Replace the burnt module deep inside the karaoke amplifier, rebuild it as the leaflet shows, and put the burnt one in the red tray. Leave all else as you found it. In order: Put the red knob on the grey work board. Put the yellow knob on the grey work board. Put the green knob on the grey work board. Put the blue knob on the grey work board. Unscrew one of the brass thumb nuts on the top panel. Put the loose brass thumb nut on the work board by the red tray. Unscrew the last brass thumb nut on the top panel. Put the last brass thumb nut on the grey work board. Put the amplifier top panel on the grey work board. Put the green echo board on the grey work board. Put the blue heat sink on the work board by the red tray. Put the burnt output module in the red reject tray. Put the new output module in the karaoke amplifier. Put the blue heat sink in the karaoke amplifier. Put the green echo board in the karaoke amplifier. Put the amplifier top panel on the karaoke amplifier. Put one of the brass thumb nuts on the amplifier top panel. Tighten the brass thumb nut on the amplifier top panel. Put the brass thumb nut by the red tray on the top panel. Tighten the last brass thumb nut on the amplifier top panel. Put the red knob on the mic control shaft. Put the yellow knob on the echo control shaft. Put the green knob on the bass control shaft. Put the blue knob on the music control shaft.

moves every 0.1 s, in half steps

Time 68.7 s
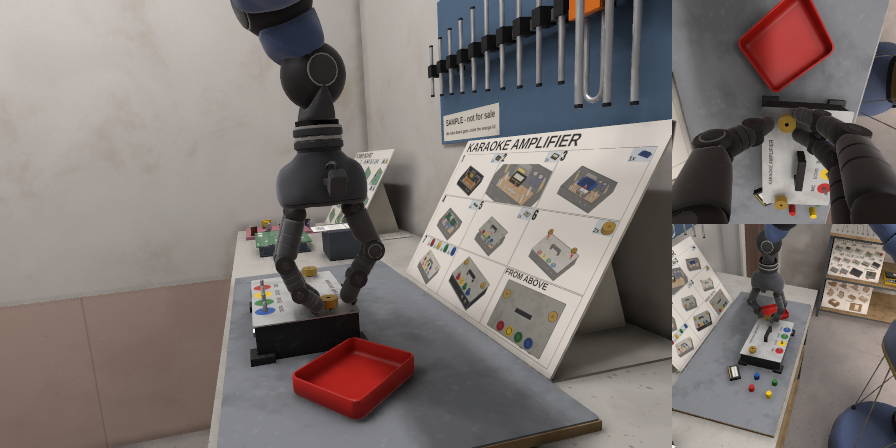C509 R497541375500600501402500481024t500476676i515522678m485522678e499425270

R496498499500592500500e508514496
R497498497498592499500
R496496499498592499500e508514496
R496496501500592500500
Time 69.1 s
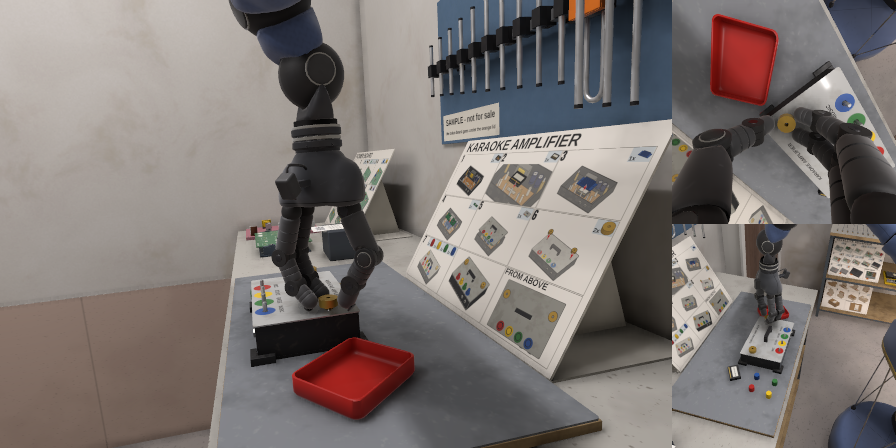C509 R497541375501600500413501550024t500476676i515522678m485522678e500428270

R496498499500592500500e508516494
R496498499500594500500
R494498500500594500500e508514494
R494498500500592500500
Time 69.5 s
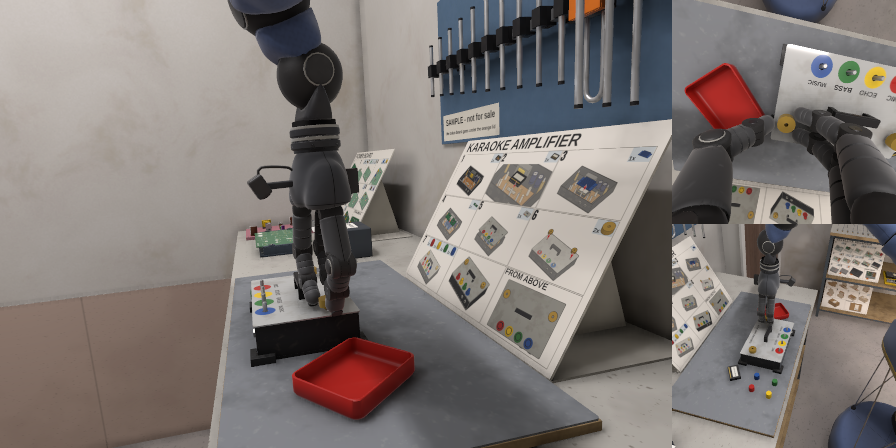C509 R497541374500600500476500597024t500476676i515522678m485522678e501431269

R496496501500592500500e508514494
R496498501500592500500
R495498503500592500500t500505500i500494500m500495500e508514496
R495498503502592501500
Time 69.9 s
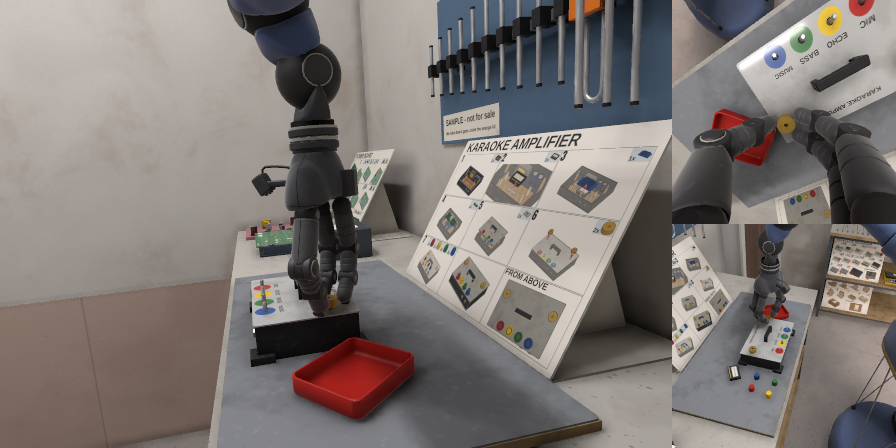C509 R496541375500600500545500589019t500479676i515520678m485520678e503433269

R495496503502584501500t500505500i500494500m500495500e506514494
R496498501500550500500t500499500i500494500m500494500
Rt500503499i500498499m500497499
Rt500506498i500496498m500495498
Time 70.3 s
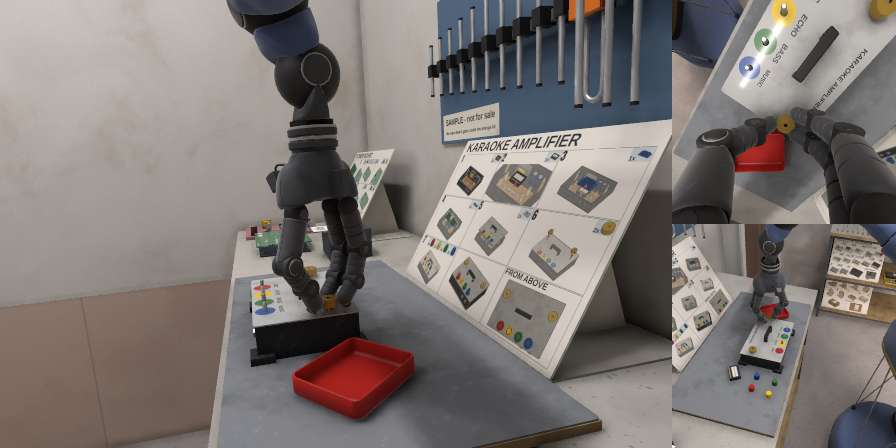C509 R496541375500600500570500571016t500479677i515517679m485518679e503434269

R498498499t500510496i500494497m500494497
Rt500508497i500495498
Rt500506498i500496498m500495498
R498496499500476500500
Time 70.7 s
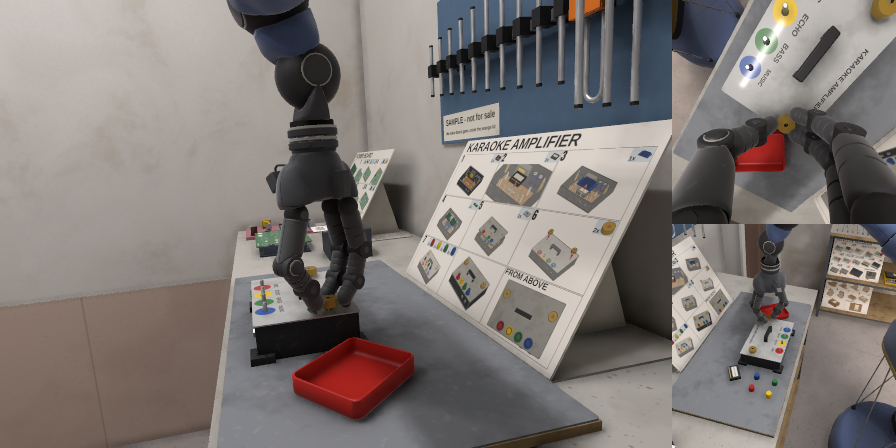C509 R496541375500600500568500573014t500481676i515516678m485518678e503434269

R498496499500438500500e497496497
R500498500500414500500t500506498
R500496500500408500500t500507497i500494498m500495498e494492498
R500496500500408500500m500494498
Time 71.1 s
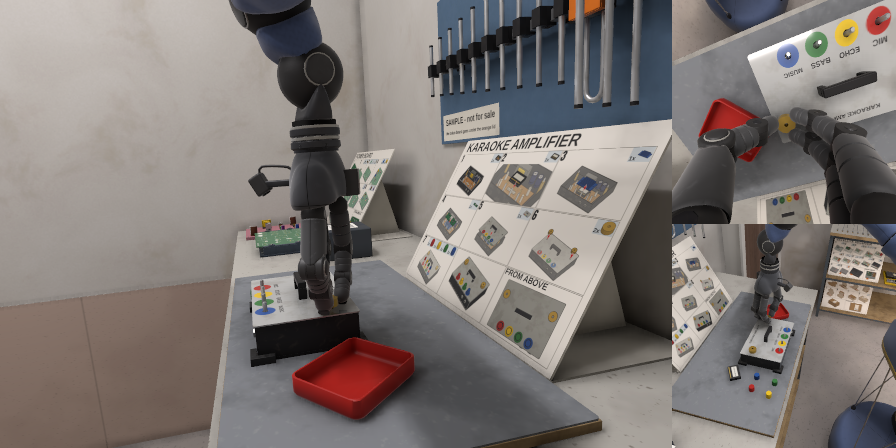C509 R496541374500600500511500599013t500482676i515516678m485517678e502433269

R500496500501408498500e494490500
R499496502501408498500
R499496502501406498500
R501498503500406500500e495490503
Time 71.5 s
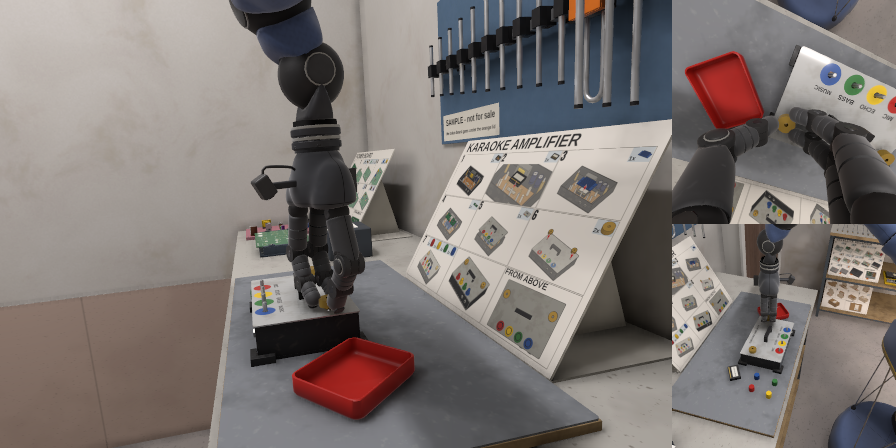C509 R497541374500600500443500582012t500482676i515516678m485517678e501431269

R499496502498408499500
R499496504499408497500
R499498504501408498500e494492500
R499496502500408500500
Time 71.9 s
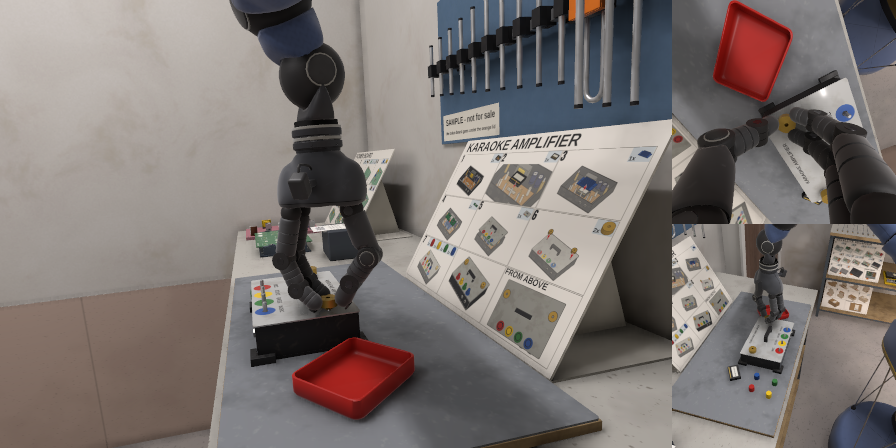C509 R497541375500600500403500525012t500482676i515516678m485516678e500427270

R499496504500408500500e495490503
R499498504500408500500
R497496503501408498500e494490500
R497496503501408498500
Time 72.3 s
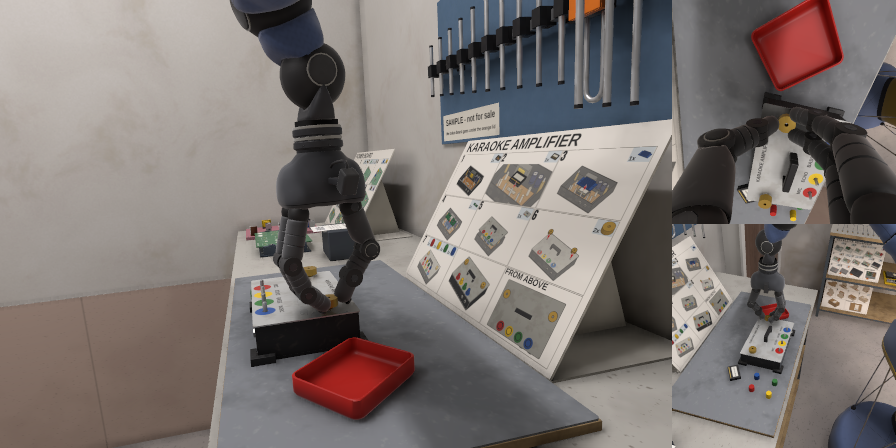C509 R497541375500600500410500455012t500482676i515517678m485516678e498424271

R497498503500408500500e493490502
R497498503500408500500
R495496503501408498500e493488502
R495496503501408498500
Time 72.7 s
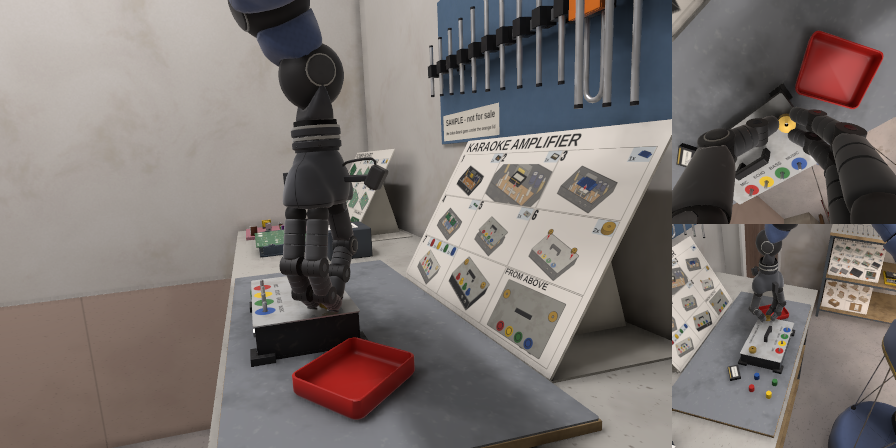C509 R497541376500600500461500408012t500482676i515517678m485516678e496421272

R495498503500406500500e493490502
R496498501500406500500
R496496501500408500500e492488499
R496498501500408500500
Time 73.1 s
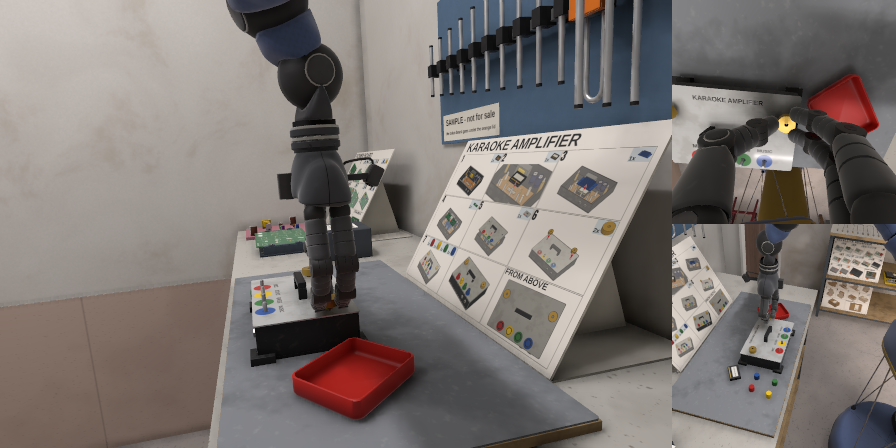C509 R496541376500600500531500405012t500482676i515516678m485516678e494418273

R496498501500408500500e494488500
R496496501500408500500
R496496499500408500500
R496498499500408500500e490488499
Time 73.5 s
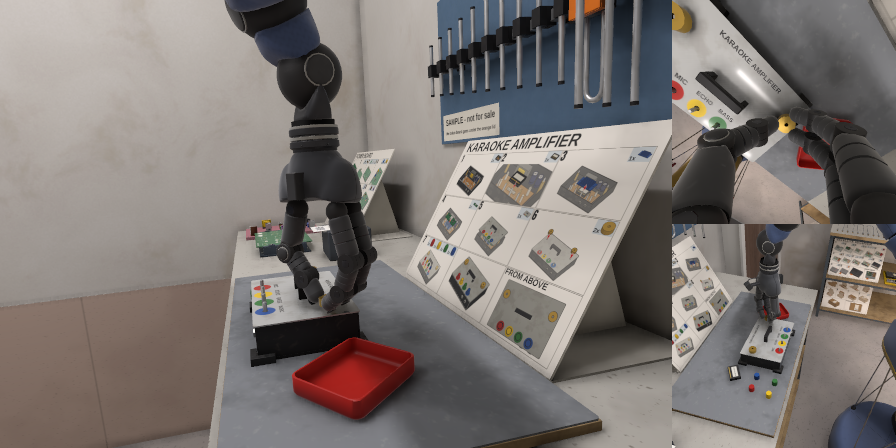C509 R496541375499600500586500449012t500482676i515516678m485516678e492415274

R496498499501408498500
R496496499501410498500e489488501
R496496499500440500500
R497496501500478500500
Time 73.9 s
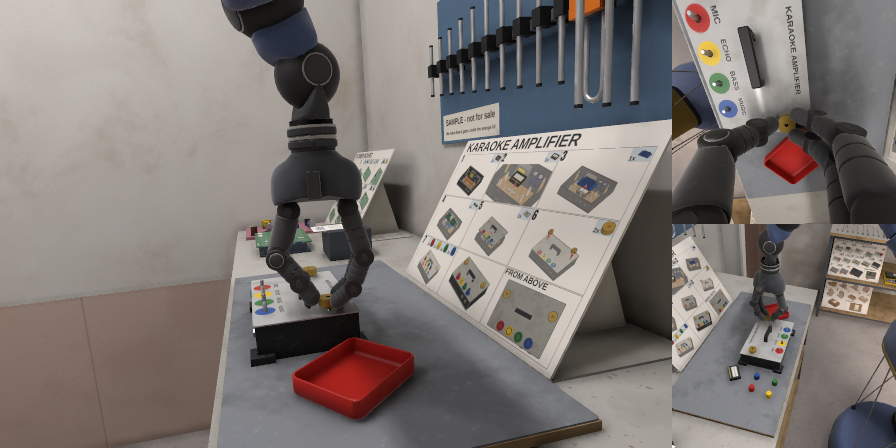C509 R496541375500600500600500500012t500482676i515516678m485516678e489412274

R497494501500496500500t500505498m500495498
R497490501t500504499i500496499m500497499
hold
hold
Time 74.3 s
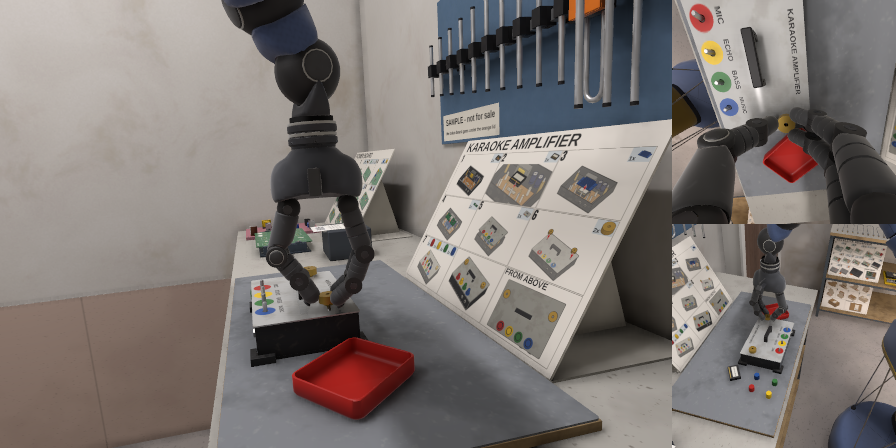C509 R496540375500600500600500500013t500481676i515516678m485516678e489411274

hold
R498490499
R496482499500502500500
R494474498500510500500
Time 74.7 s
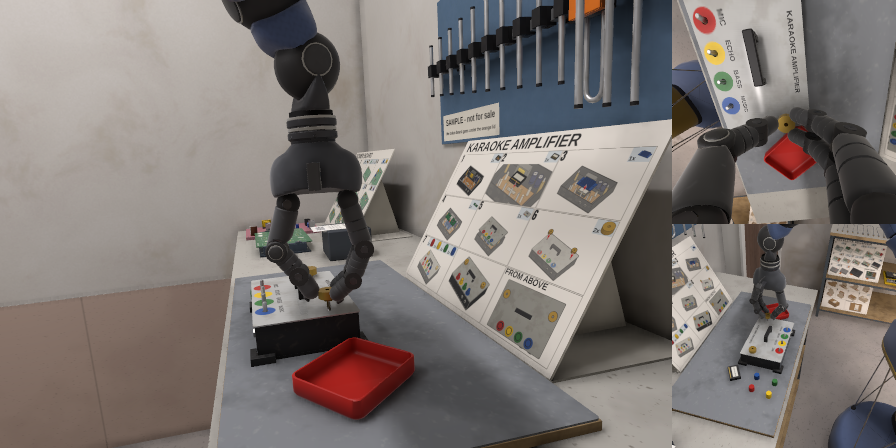C509 R496538375500600500600500498013t500481676i515516678m485516678e488411273

R491472495500522500500
R482480484500550500500e495500475
R472490470500576500500e498506466
R470496468500586500500t500506498i500495498m500496498e503514463
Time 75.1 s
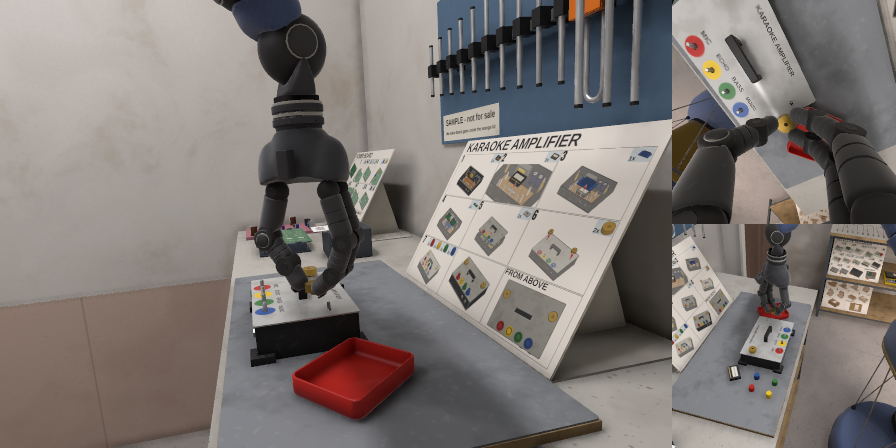C509 R491535370500600500590500456013t500481676i515516678m485516678e487410268

R472500470500588500500t500507498i500494498m500495498e506518466
R473502473499588502500e505518470
R474502475499590502500e505518470
R474504475499590502500t500507497e504518474
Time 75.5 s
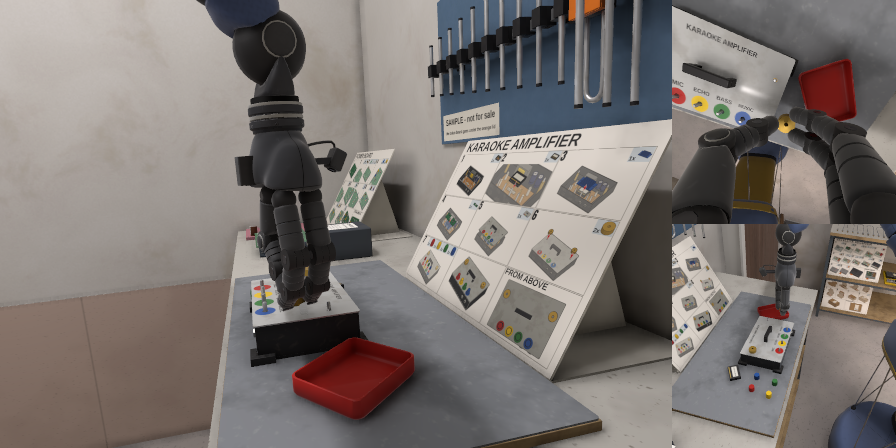C509 R486536364500600501541501409012t500482676i515516678m485516677e488413261

R476508476500588500500e505518477
R478510478498588499500e509520478
R479512479497588501500e509520480
R479518479499590502500e509520480
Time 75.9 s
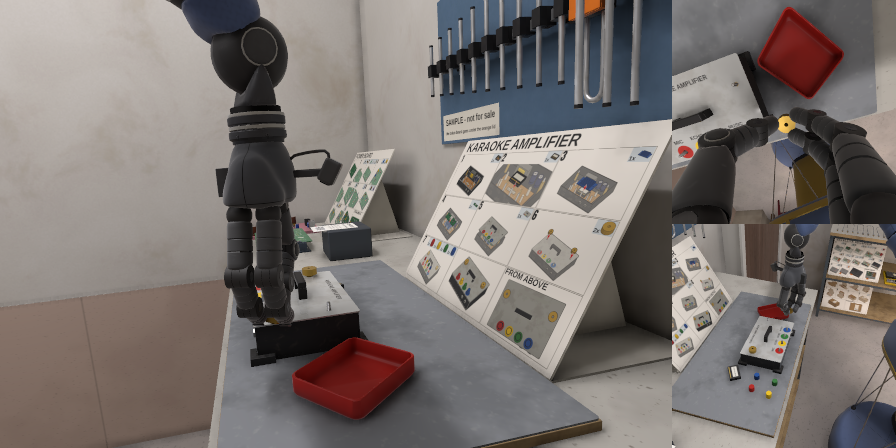C509 R482539359500600500475500403012t500482676i515516678m485516677e489417256

R479520481500590500500e510522482
R480524483500588500500e512524487
R485528487500588500500e514524490
R487536489500588500500e518526497
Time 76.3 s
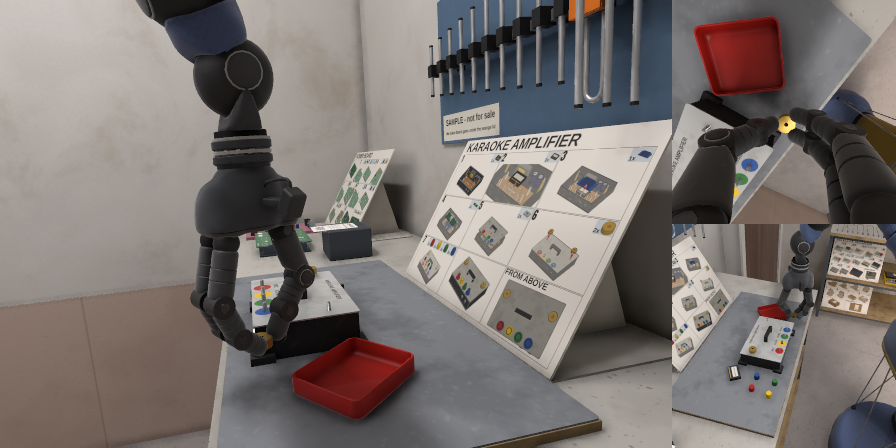C509 R479544355500600500424500435012t500482676i515516678m485516677e491421254

R490540493500584500500e521530500
R493534496499562502500e518526502
R497528497499536502500
R498518499500516500500
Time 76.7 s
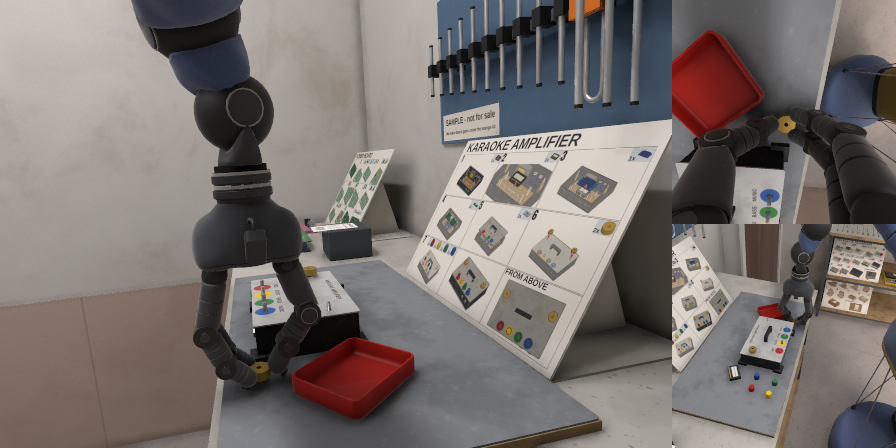C509 R478553354499600500402500478012t500482676i515516678m485516677e495425255

R497510501t500505498m500496499
Rt500504498i500496498m500497499
R497500501501500498500t500504499
hold
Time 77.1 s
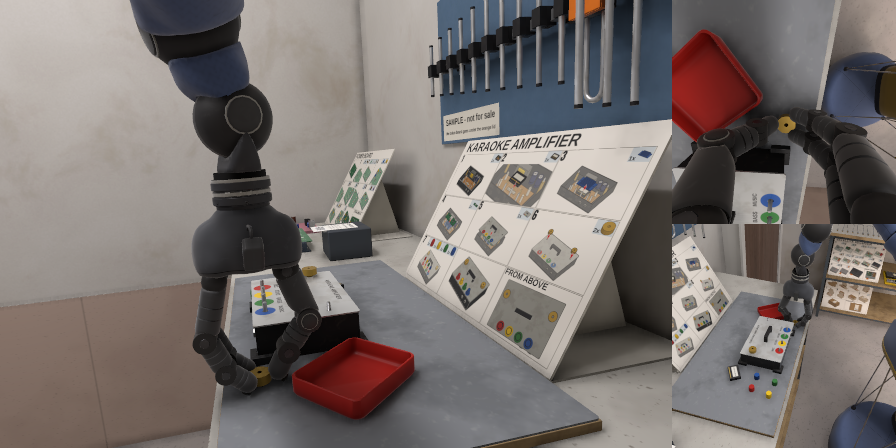C509 R478554354500600500402500479012t500481676i515516677m485516678e495426255

R498498499
Ri500496499
R497498501t500501500i500499500m500499500
Rt500499500i500501500m500501500
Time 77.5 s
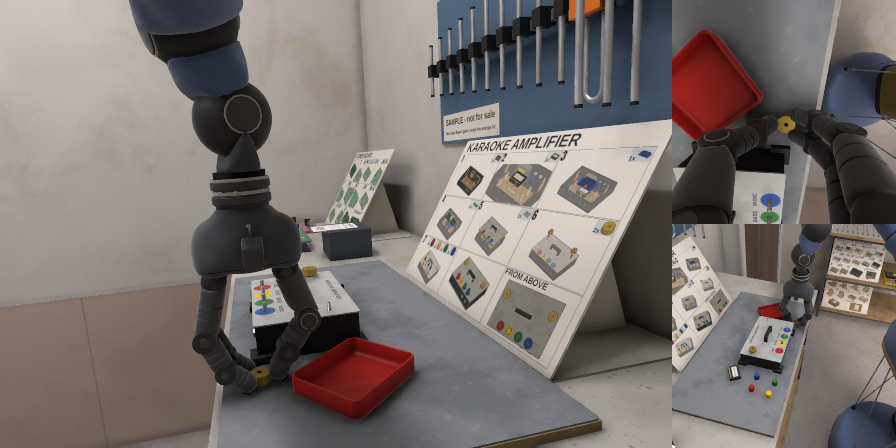C509 R478554354500600500402500479013t500481676i515517678m485517678e495426255

Rt500498500i500502500m500502500
Rt500497500i500503500m500504500
Rt500497500i500504500
R497494501t500497500
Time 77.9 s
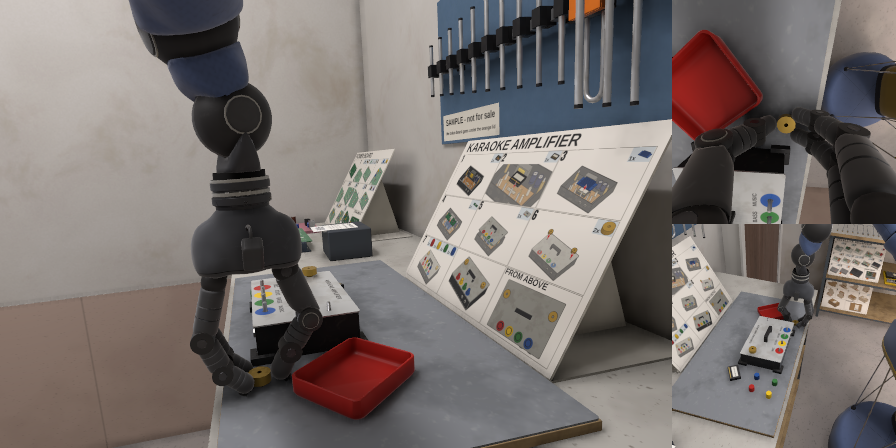C509 R478554354500600500402500479019t500479676i515519678m485520678e495426255

R497484501t500497500
R497472501500504500500i500502500m500503500
R498456506500520500500t500498500i500502500
R501444517498538499500i500502500e483474501
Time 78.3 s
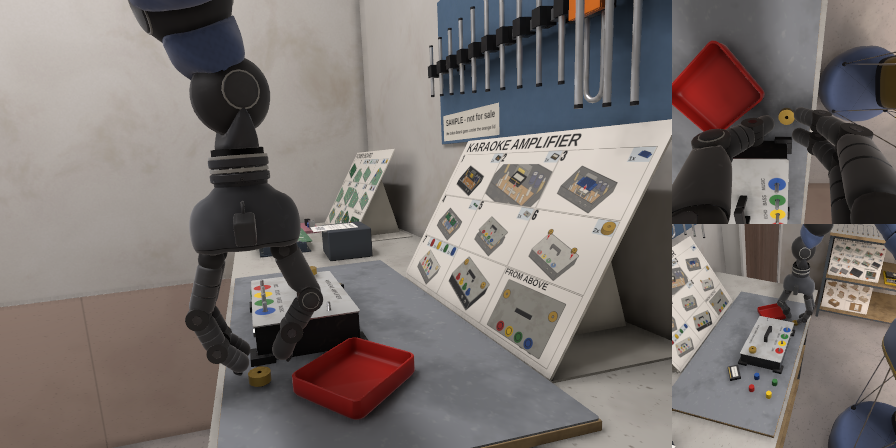C509 R478547355500600501401500490025t500475676i515522678m485523678e493424254

R504440541497558501500e486466525
R505444563499576502500i500501500m500501500e494470546
R508456574500586500500e503480558
R510470574500588500500e507490563
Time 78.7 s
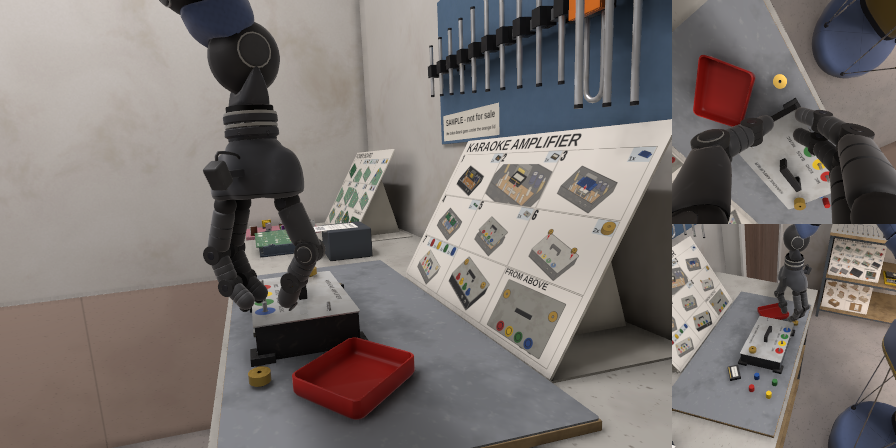C509 R479537367500600500408500539027t500475676i515523678m485524678e491417264

R510480574500588500500e511496564
R510484574500588500500e514502563
R509490572500588500500e516508564
R509492572501588498500e516510564
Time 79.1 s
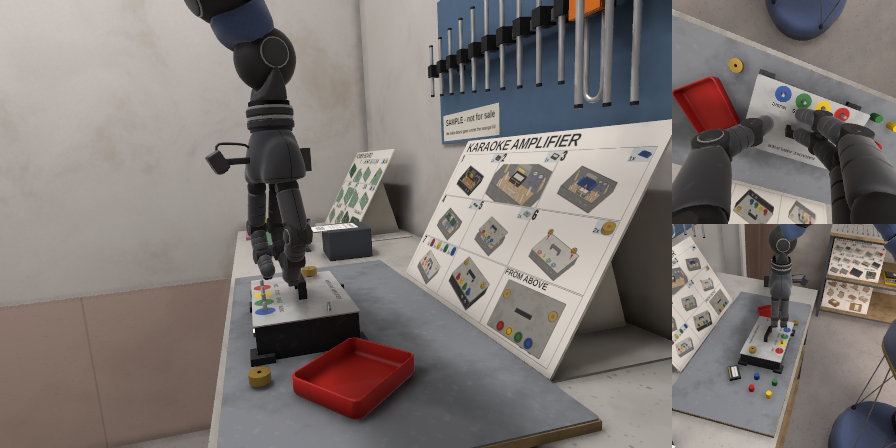C509 R482534383499600499453501588027t500475676i515524678m485524678e493416279

R509496576503588499500e516512564
R509496578503588499500e515516566
R510498581500588500500e513518571
R510498583500586500500e513520573
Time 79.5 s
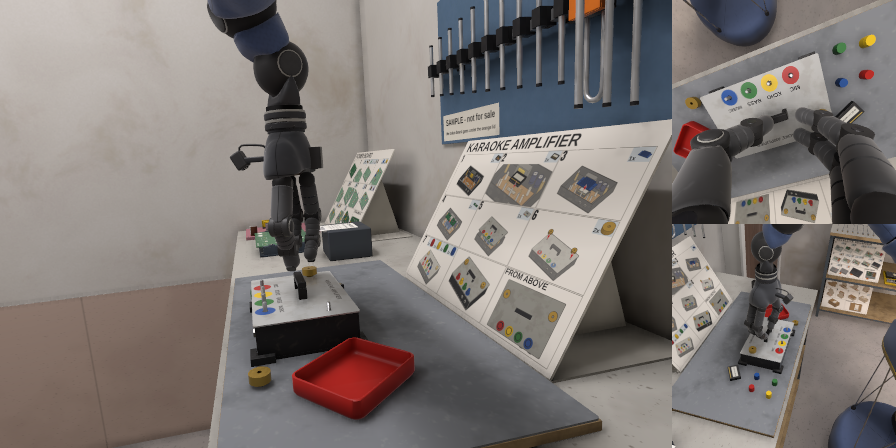C509 R485533403499600499528501596027t500475676i515524678m485524678e496418296

R508500576501572498500e511522566
R507502563503554499500e508520555
R505506544503536499500
R502510526503522499500
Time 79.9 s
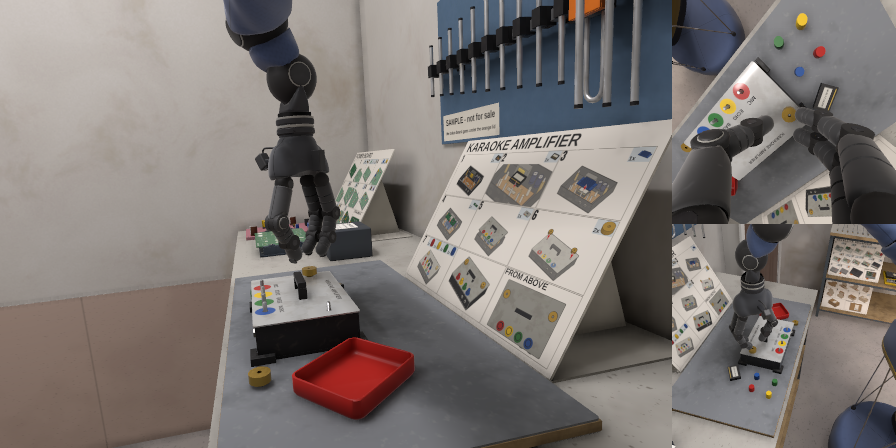C509 R487535415499600499561501579027t500475676i515524678m485524678e497422309

R499512510
R497506503501502498500
hold
hold
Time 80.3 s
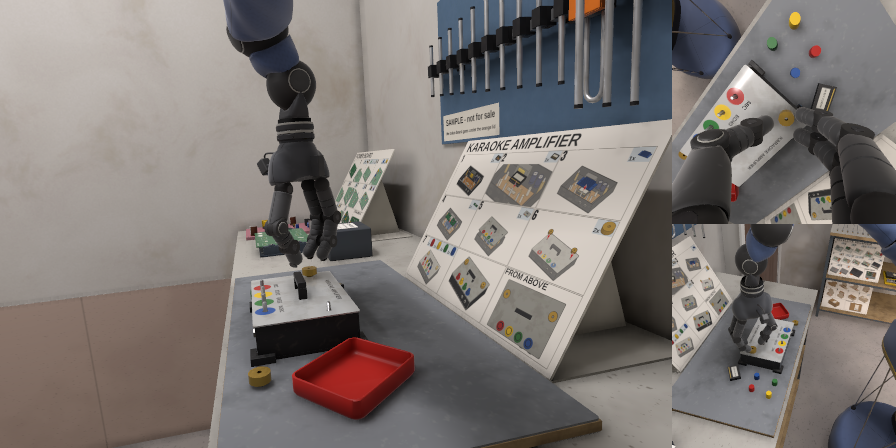C509 R487536416500600500563500578027t500475676i515524678m485524678e498423310

R498498499
hold
hold
hold
R497502501
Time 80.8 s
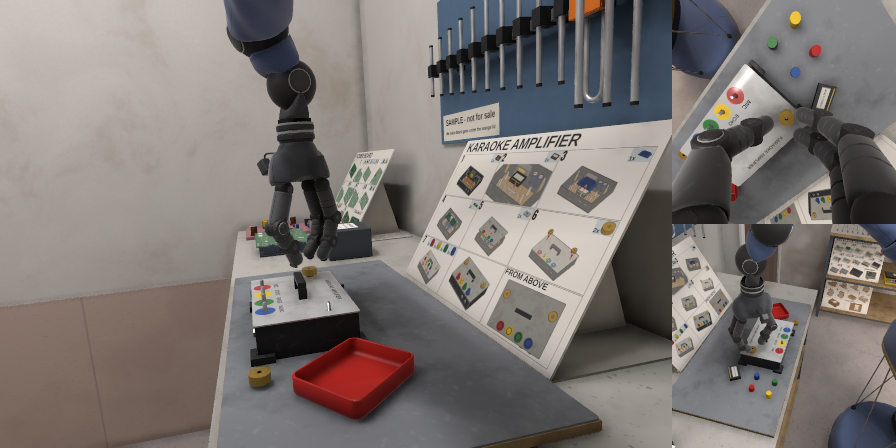C509 R487536415500600500563500578027t500475676i515524678m485524678e498423310

R499508502
R499514502
R497518501t500504500i500497500m500496500
R498516499i500496500m500495500
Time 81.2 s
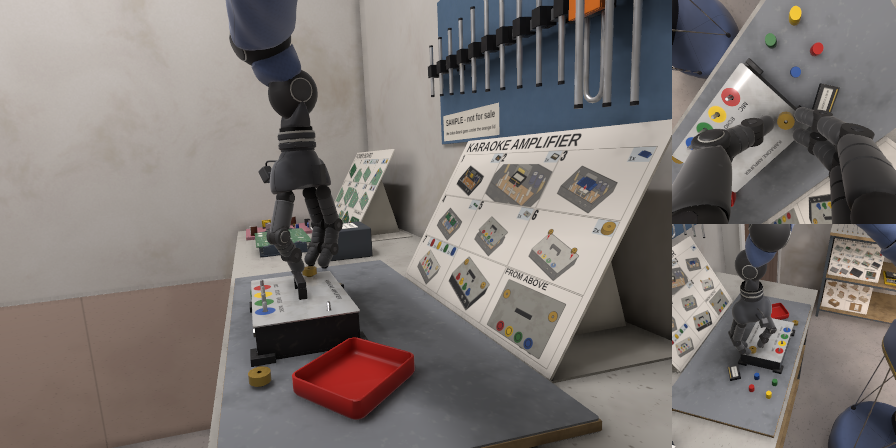C509 R488540416500600500563500578023t500477676i515522678m485522678e499425311

R498510499t500504500i500496500
Rt500504500i500496500m500495500
Rt500504500i500496500m500495500
Rt500504500i500496500m500495500
R497498501t500501500i500499500m500499500
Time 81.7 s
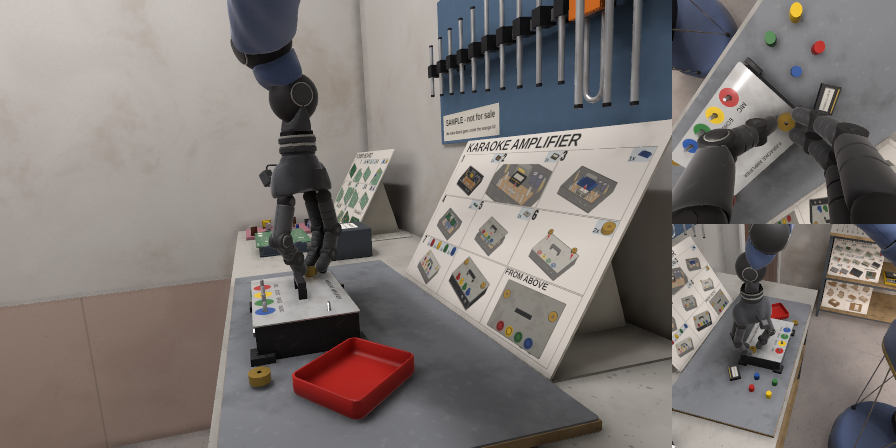C509 R488541415500600500563500578015t500480677i515519678m485517678e500426311

Rt500504498i500497499m500498499
Rt500508497i500495498m500495498
R496498501500494500500t500509496i500494497m500494497
R497498501500460500500t500509497i500493498m500494498e493492502
R497498501500424500500i500493498
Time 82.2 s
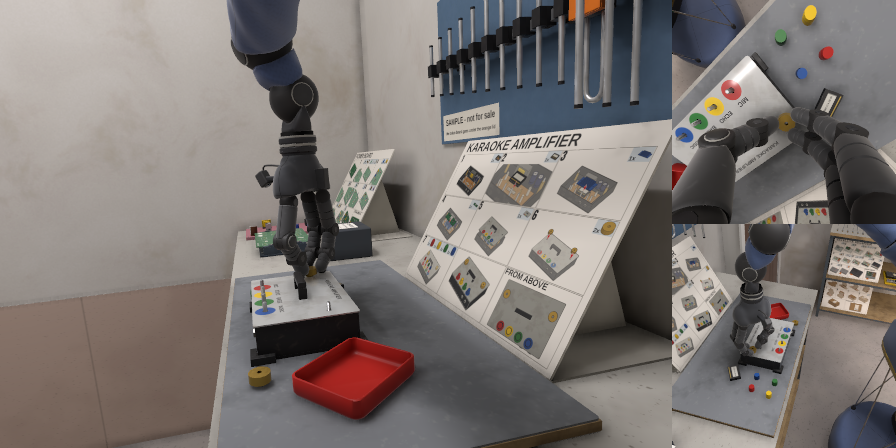C509 R488541415500600500552500585013t500482676i515518678m485516678e499425311

R497498501500408500500e487480502
R500498500500404500500
R499498502500404500500e486478504
R499500502500402500500
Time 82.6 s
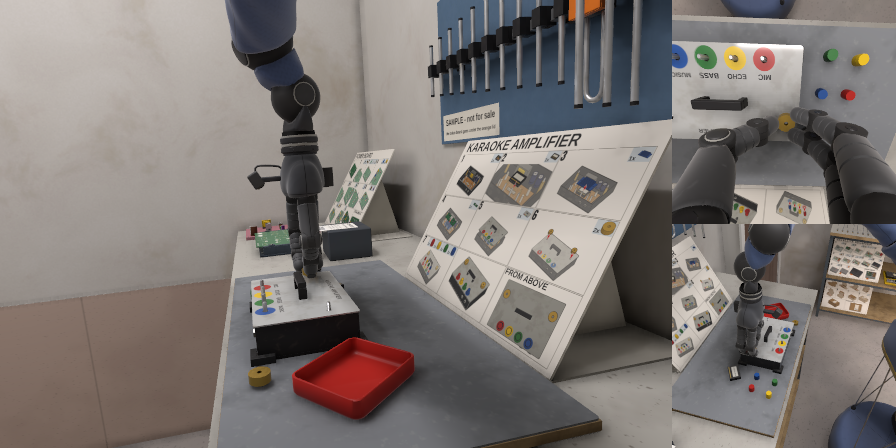C509 R488541415500600500474500597012t500482676i515517678m485516678e495420312

R497500501501402498500e484478505
R497500501501404498500
R497500501500404500500e483480507
R499500502500402500500
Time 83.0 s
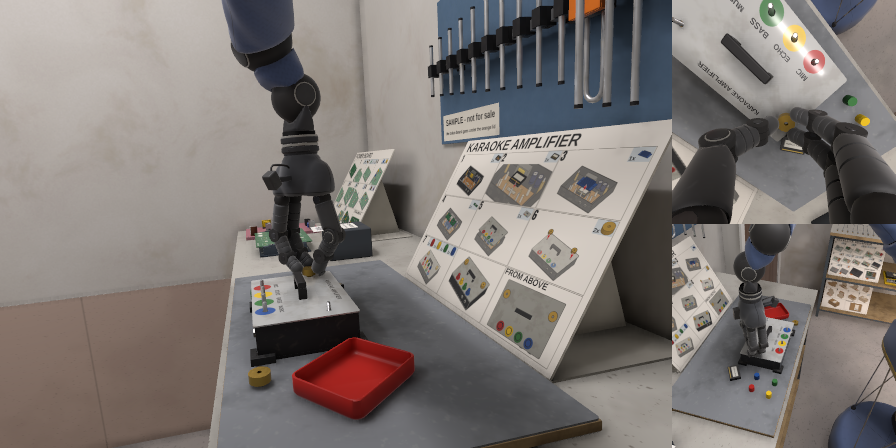C509 R489541416500600500420500561012t500482676i515517678m485516678e491414313

R497500501500402500500e482478509
R497500501500404500500
R497500503500404500500e480478510
R497500501500404500500
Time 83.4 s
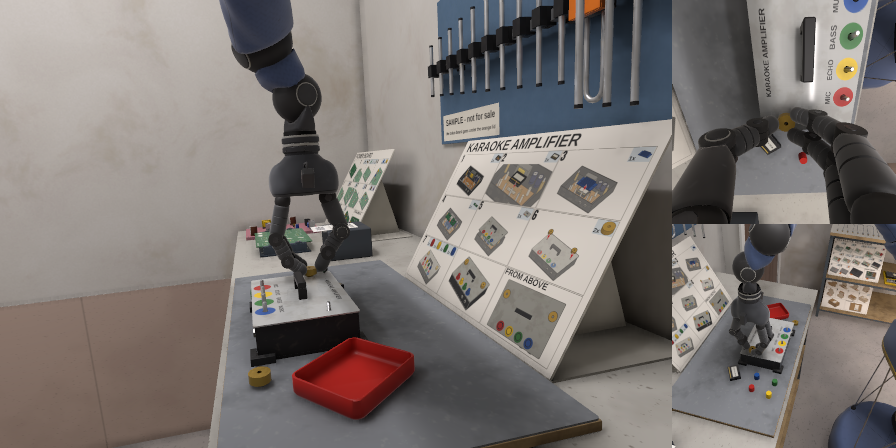C509 R489541416500600500402500481012t500482676i515517678m485516678e486408315

R496500501501404498500e477478512
R496500501501402498500
R496500501500402500500e475478513
R496500501500404500500
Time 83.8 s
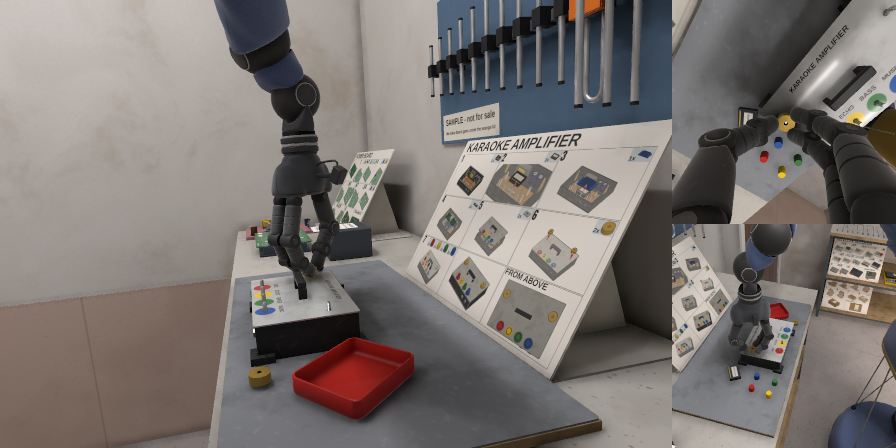C509 R489541417500600500441500419012t500482676i515517678m485515678e480403318

R496500501500404500500e474478515
R496502501500404500500
R496500501500404500500e474478515
R496500499500404500500
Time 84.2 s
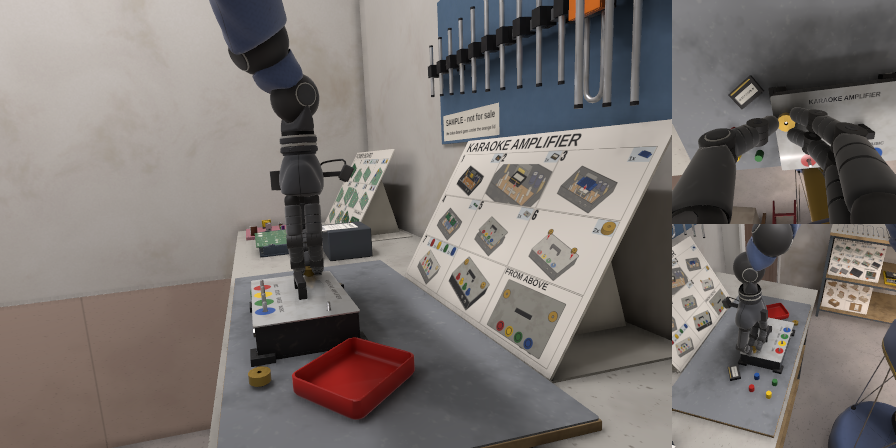C509 R488541417500600500511500401012t500482676i515517678m485515678e474397321

R496502499500402500500e472480516
R496502499500402500500
R496502499500404500500e469480518
R496502499502404501500
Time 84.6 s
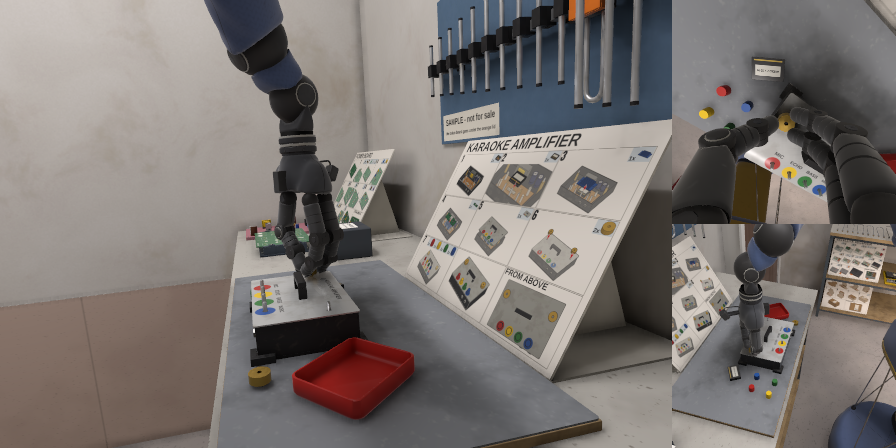C509 R488541417500600500576500435012t500482676i515517678m485516678e466392324

R496502499500404500500
R497502497500404500500t500504499i500497499m500498499e465480525
R496502499500404500500t500499500i500499500m500499500
R496502499500434500500t500498500i500501500m500502500e488494511
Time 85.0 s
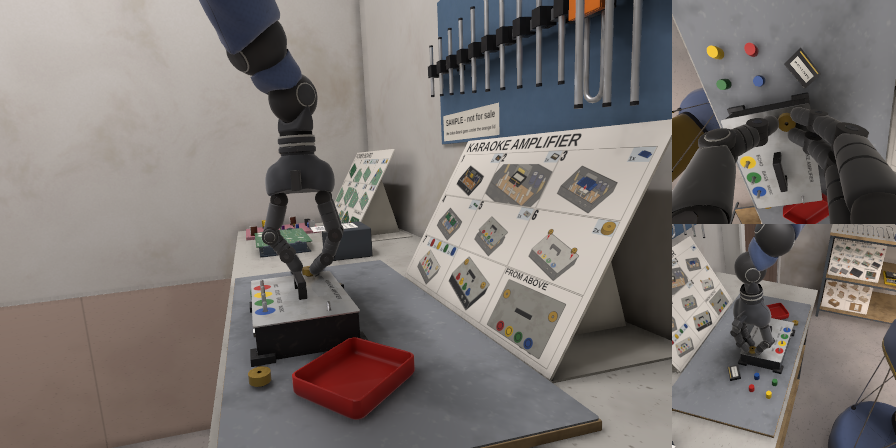C509 R487541416500600500600500500014t500481676i515518678m485516678e458387329

R497502501500488500500t500497500i500502500m500503500e527516488
R497502501500538500500t500496500i500504500m500504500e572544464
R499500502500574500500e594560454
R499498502500594500500m500502500
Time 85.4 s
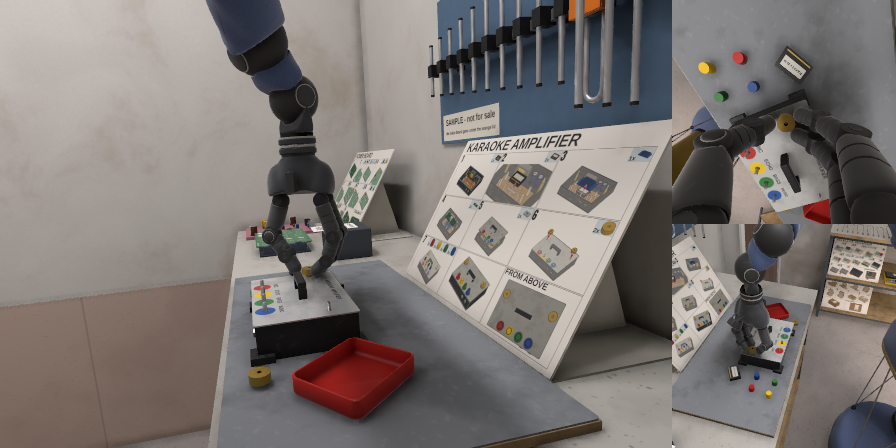C509 R488541416499600500594501466022t500477677i515522678m485520678e470394322

R499496504500598500500t500499500m500502500
R496496505500598500500
R497498503498598499500e532528493
R499500502498596499500m500501500
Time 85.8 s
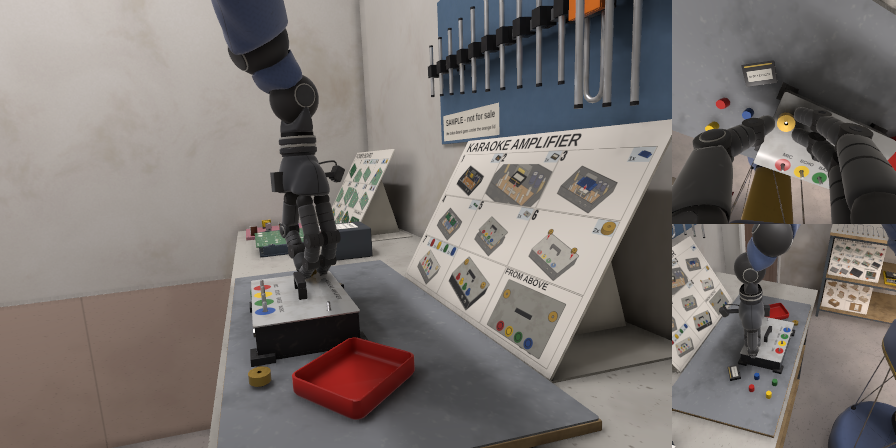C509 R488541417500600500545500411023t500477677i515522678m485522678e478401318

R501498503500596500500
R502498501500596500500e530530491
R500498500498596499500
R497498501498598499500
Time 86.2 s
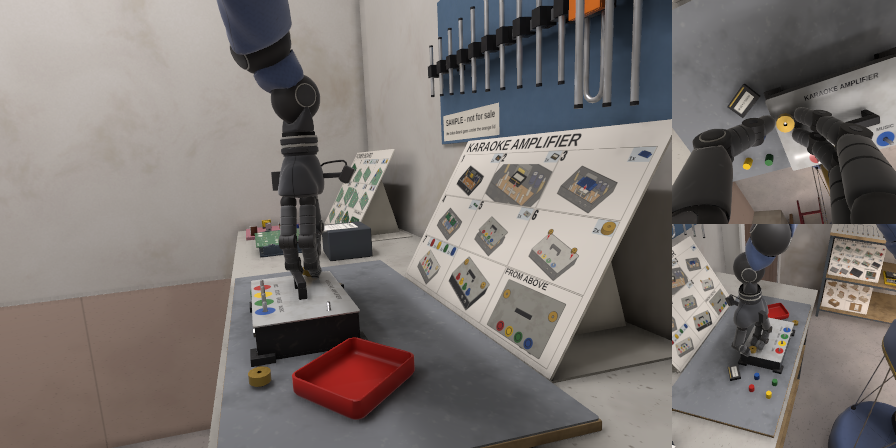C509 R488541417500600500472500404024t500477677i515522678m485522678e484407316

R499498502500598500500e525528493
R500498500500596500500
R500496500500596500500
R499498497498596499500e523528495
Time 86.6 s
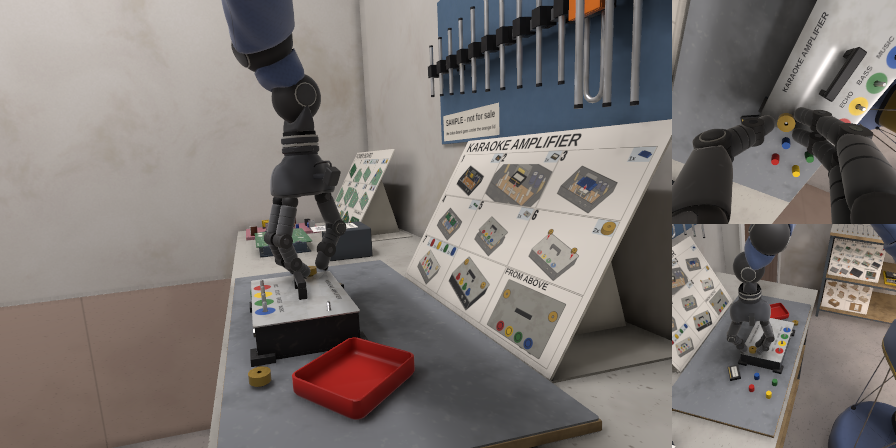C509 R489541416500600501414500449024t500476677i515522678m485522678e490413313

R499498497498596499500
R496498499500596500500e520528496
R499500497500598500500
R498498499500598500500e520528496
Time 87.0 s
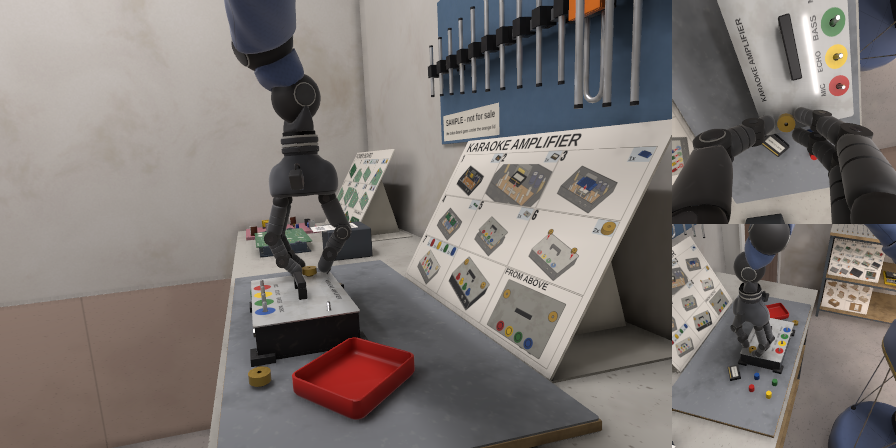C509 R489541416500600501401500511024t500476677i515522678m485522678e494418312

R496498499499596502500
R494496500500594500500e517526499
R496498499498594499500
R496498499497594501500e517526499
